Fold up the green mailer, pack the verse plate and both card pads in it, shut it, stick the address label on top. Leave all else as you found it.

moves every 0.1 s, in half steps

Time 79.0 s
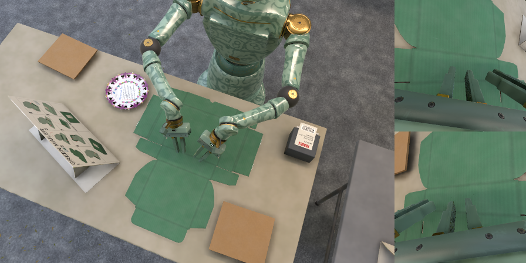C566 R489835379514576436406530515020e458791482 L508836372445576465422469555020e603798425

R490420505 L508418498
R491426504 L508426498
R493446503 L507446500
R496472502 L506472499
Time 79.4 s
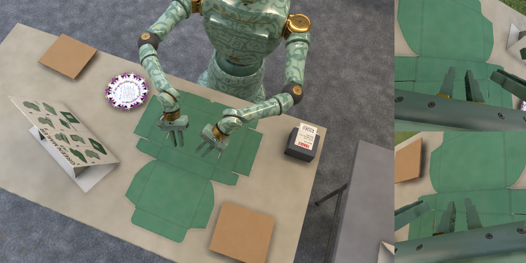C566 R487820380515576436406530515020e456784483 L510821371445576464422469555020e604790423

R499492502 L502492501
R500498500 L500498500
hold
hold
hold
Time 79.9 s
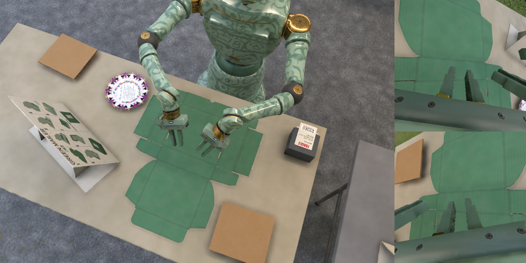C566 R487819380515576437406531515020e456784483 L510820371445576465422469555020e604789423

R489504507502502501500 L499504502499498497500
R471512512502504504510 L499512502500496493495
R446524522502506508500e474500522 L499522502499492487500
R426534531504508512524 L501532503499490483494
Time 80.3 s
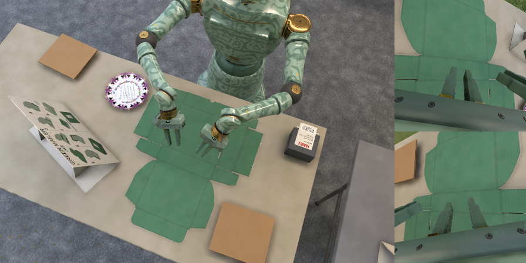C566 R481822382511577437405527518030e453784485 L510823371450578463419473552015e602789424

R411538536506510513500 L501538503498488480500
R407540538506510513514 L500538504497488479492
R407542538506512513500 L500540504497488479500
R407540538508512514500 L501538503497488479500
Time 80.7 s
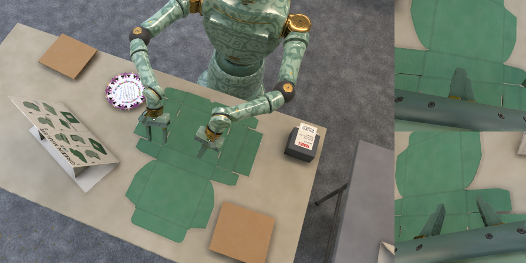C566 R462831389498580440405518526060e446786493 L510831371465584457412486545000e595789426

R417536535506510513500 L501536503498488480500
R429530531505508510500 L501530506499490483500
R448520522504506509500e488500516 L501520506499492487500
R468512513e492496509 L501512503498496492500
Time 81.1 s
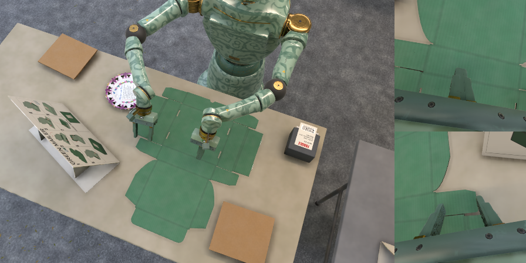C566 R447837395489582443406509532060e442788498 L510837372478586455408497539000e587790428

R487504506501502503500
hold
hold
L502498501
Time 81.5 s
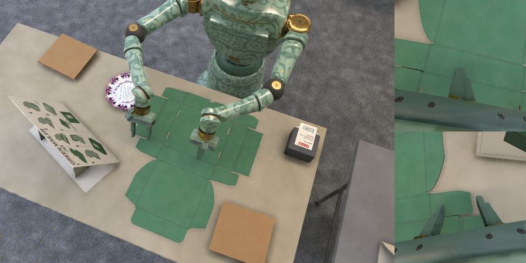C566 R444838396487582444406507533060e441788498 L510838372481587454408500538000e586790429

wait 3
R502498501
hold
hold
R503520502 L503522499
R503542502 L504544498
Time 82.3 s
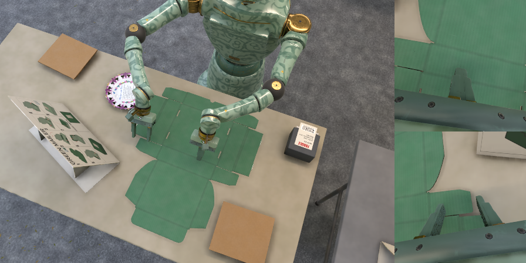C566 R445841396487582444406507533060e441788498 L510841371481587454408500538000e586791429

R503548502 L503550499
R503536502499502502500 L501538498498500499500
R501520503 L502526501
R502514501 L501518503
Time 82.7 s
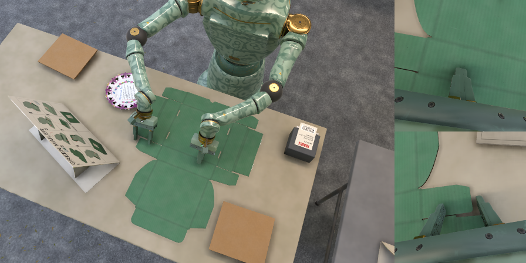C566 R445848396486581444406507534060e442793498 L511849371481586453408500538000e585795430

R502512501 L501516503
R503512499 L502518501
R507512497 L502520501
R513512494
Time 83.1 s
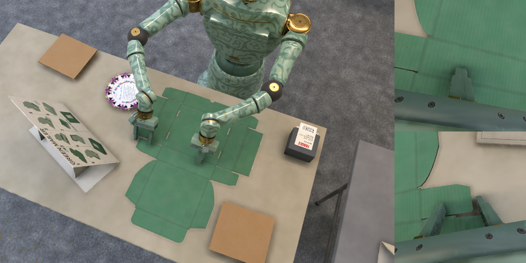C566 R445849396484581443406506534060e443793497 L511849371480586452408500538000e585796430

R521510492
R525508490 L499520502
R523502491
R514494492
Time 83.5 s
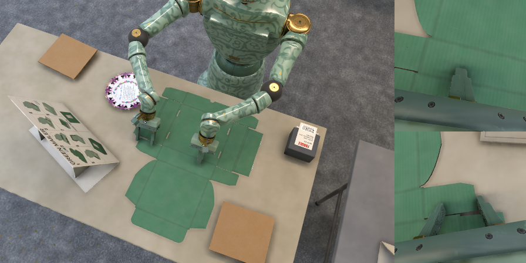C566 R447849396483581444406504535061e444793496 L511849371481586452408501538000e585796430

R514478492
R517462492
R520456491
R520466491
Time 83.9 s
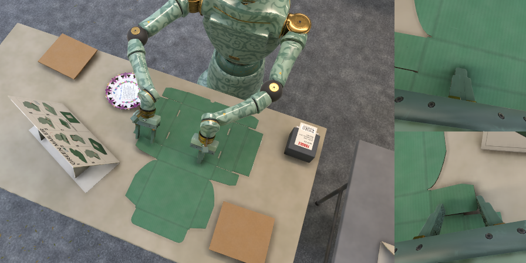C566 R448843395484581444406505535061e443790496 L511849371481586452408501538000e585796430

R510492495
R498520499
R489536502
R486536503e495510508
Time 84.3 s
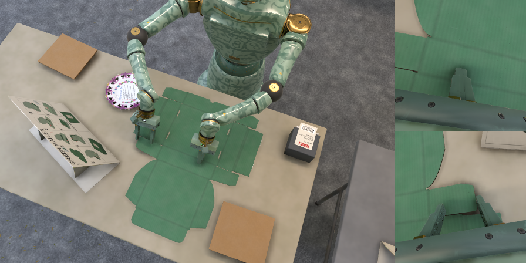C566 R447845396485581444406506534060e443792496 L511849371481586452408500538000e585796430

R491528504 Le493500503
R494518501
R498514499
R502516497
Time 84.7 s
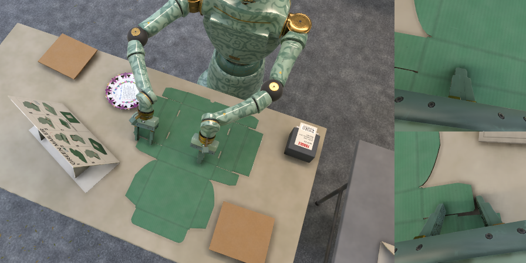C566 R446849396485581444406507534060e443793497 L511849371481586452408500538000e585795430

R511510493
R518504490501498498500
R520484491499496494500
R516460494496494491500
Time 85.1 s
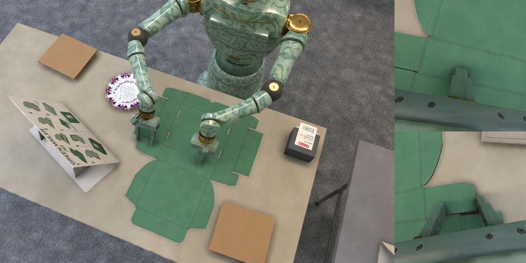C566 R448848396485581444406506534061e443792496 L511849371481586452408501538000e585795430

R525436490494490484500
R537428486492484479500
R558430480490480475500
R575440472488480474500 L498520503504500500500
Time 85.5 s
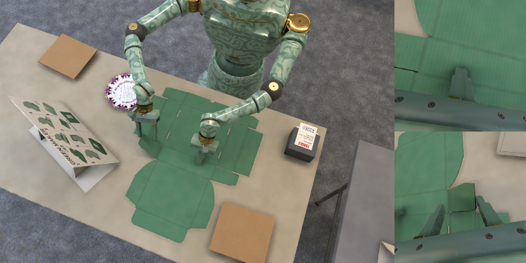C566 R456832394504579438405522522060e441788498 L511849371481586452407501538000e585795430

R586456465492484479500
R578464466494490487484
R581482466
R579502465499498497480e536494459
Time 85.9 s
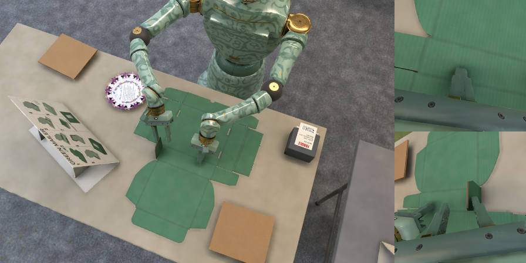C566 R473826386514576436406530516029e446787492 L511849371481586453407500538000e585795430

R569528466
R560548469501500498496
R548564476
R535564482498500499500 L499520502
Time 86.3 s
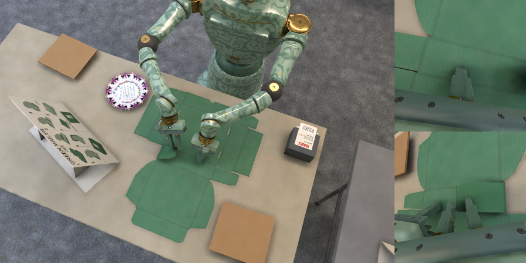C566 R485836380514576437406531516021e455790484 L511849371481586453407500538000e585795430

R521566490
R509560494
R499538497
hold
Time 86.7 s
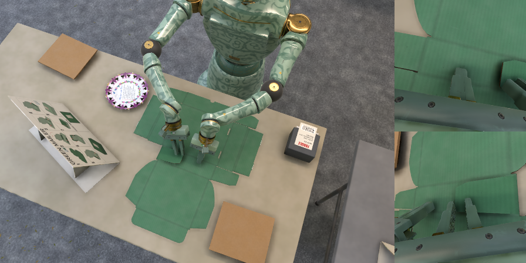C566 R488845379514576436406531515020e458796483 L511849371481586453407500538000e585795430

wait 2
R498504499
R497506498
R495506497
R495506497
hold
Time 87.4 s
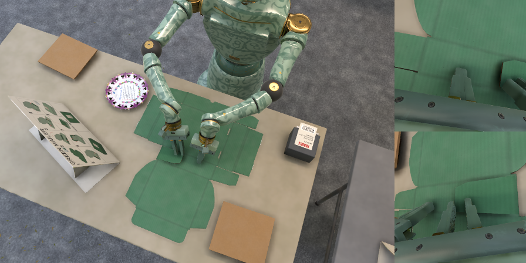C566 R487845379515576436406531515019e458797482 L511849371481586453407500538000e585795430

hold
R497500498 L498510503
R494492498 L498496503
R493476500 L496470507
R493460503 L497440508
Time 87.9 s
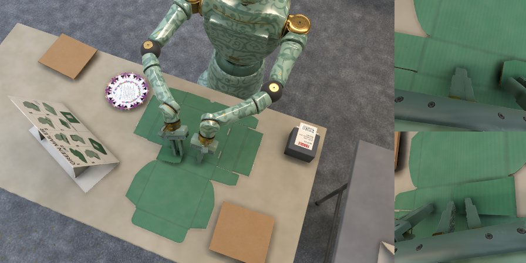C566 R487844379514576437406531516020e457795483 L510849371481587454407500538000e585794429

R497452505 L500416507
R498454503e494470501 L501408503
R493450503 L499404502
R492446505 L502402501
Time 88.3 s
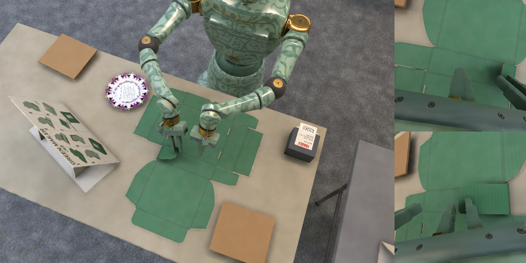C566 R485833380514576436406531516020e456789483 L510828372481587454407500538000e586785428

R492444505 L520416494
R493444503502500501500 L541442483500502500519e536466485
R494460510506504506500 L562488473498502503500
R491480518508508510490 L574526466497502505540
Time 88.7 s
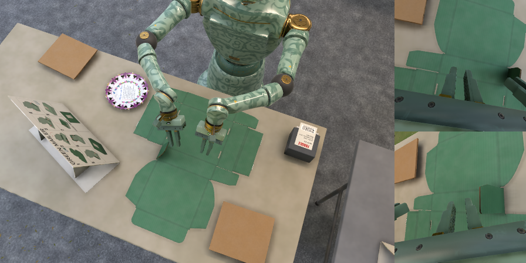C566 R484823380514576437406530516020e455784484 L516816370481586453408500538015e594779426

R492514516511512516500 L578548462497502508522
R497542512514514519490 L577554464496504510520
R501554506516514520500 L577558464495504508500
R500554500516514520500 L575558464495504508500
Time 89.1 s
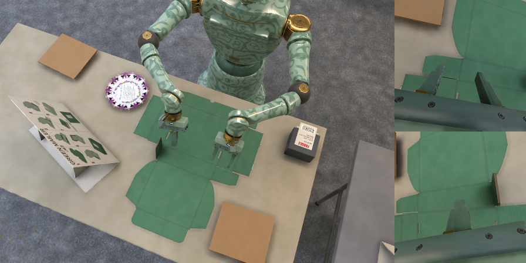C566 R482827383499582443405518527000e458782481 L532826362475584452409496541060e612788422

R499546497514514519500 L567550469496502507500
R499538497511512516500 L559540474
R501528498509508513500 L543528480
R500518500505506508500 L526518488
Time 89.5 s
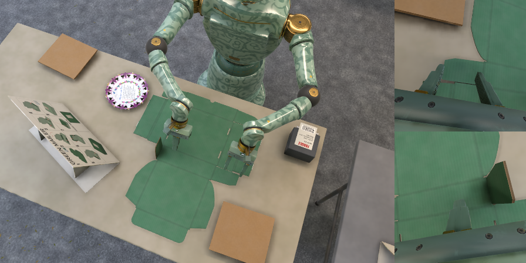C566 R482837382483586453407502537000e466784476 L546837355471582450410493542060e623794423

L512508496
R502502501 L504500500
hold
hold
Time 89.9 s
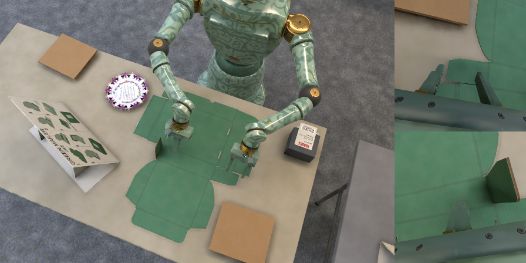C566 R483838382481586453408500538000e468784475 L548838355471582450409493542060e624794423

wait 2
R501496503
R502496504
hold
R501498503
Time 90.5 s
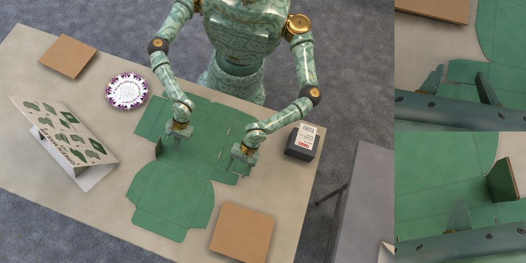C566 R483838383481586453408500538000e467784475 L548838355471582450409493542060e624794423

hold
hold
R501522498502500501500 L501522503499500502500
R502544497e513518494 L501544503e503516502
R502552497e512522496 L503552502
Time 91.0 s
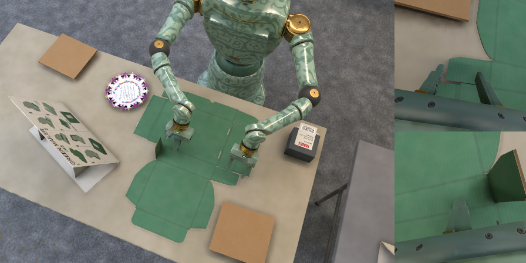C566 R483843382480587454408499538000e469786475 L548843355470582450410493542060e624796423

R499538497e508520498 L502538501
R500528500e506516499 L501526503
R502520501 L501518503
R502516501 L499512502
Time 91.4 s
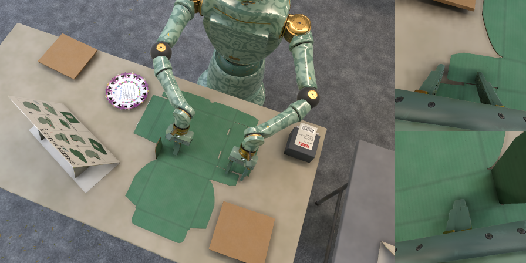C566 R483849382480586454408499538000e470789474 L548849355470582450410493542060e624799424

R501520503 L497512501
R501522503 L491510504
L484510506
R501522503504498498500 L477510509
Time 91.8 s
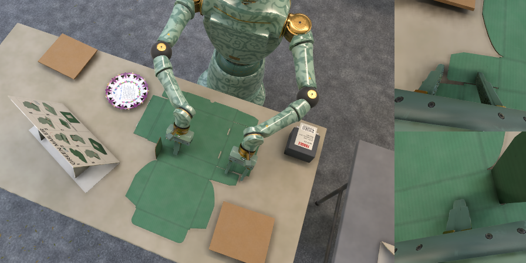C566 R483849382480586453408499538000e470790474 L548849355471581449409494542061e623799424

L474508512
L479502508
R502522501504500498500 L485492505
L485476505504504505500
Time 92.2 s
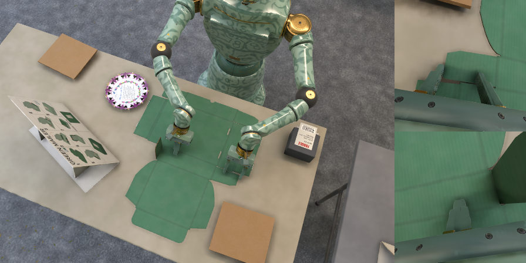C566 R483849382480586453407499538000e470790474 L546849356473582449409495541061e621799424

L481462507
L479458508
L479466508
L488490504
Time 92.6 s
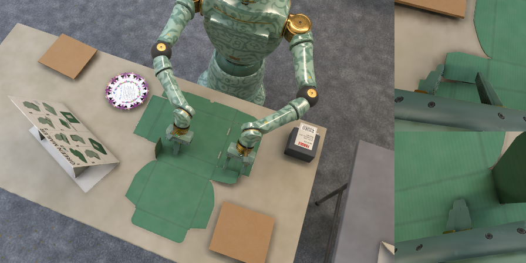C566 R483849382480586453407499538000e470790474 L545841357472582449409495542061e621795423

L501520498
L509536494
L511536493
L508528495
